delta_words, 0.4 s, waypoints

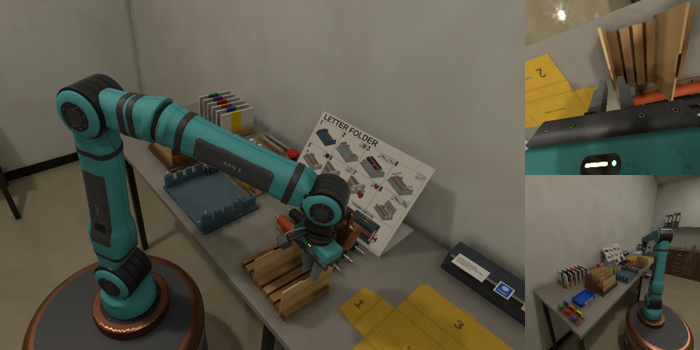R 155 673 535, 0 100 0, -57 0 82, 20. Camera 802, 4 59 80, 100 -6 0

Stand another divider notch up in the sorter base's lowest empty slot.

R down 35 away 1 tipaway 0
